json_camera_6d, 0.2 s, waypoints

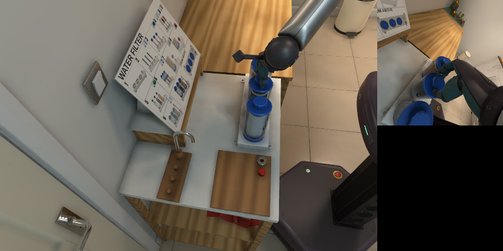R 242 -155 871, 9 56 82, 12 -83 55, 35, tips 15 21 124, 25 71 125, 6 71 125, -10 42 56, -22 42 51. Base. Camera 868, -9 -57 -82
{"arm": {"position": [0.242, -0.155, 0.871], "rotation": [-0.989, -0.047, 0.139, 0.117, -0.825, 0.552], "gripper": 0.035, "thumb": [0.015, 0.021, 0.124], "index": [0.025, 0.071, 0.125], "middle": [0.006, 0.071, 0.125], "ring": [-0.010, 0.042, 0.056], "little": [-0.022, 0.042, 0.051]}, "base": [0.000, 0.000, 0.000]}

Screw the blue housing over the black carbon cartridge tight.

{"arm": {"position": [0.242, -0.155, 0.871], "rotation": [-0.782, -0.465, 0.415, 0.616, -0.682, 0.395], "gripper": 0.020, "thumb": [0.018, 0.046, 0.117], "index": [0.023, 0.056, 0.122], "middle": [0.006, 0.060, 0.121], "ring": [-0.010, 0.043, 0.056], "little": [-0.022, 0.042, 0.051]}, "base": [0.000, 0.000, 0.000]}
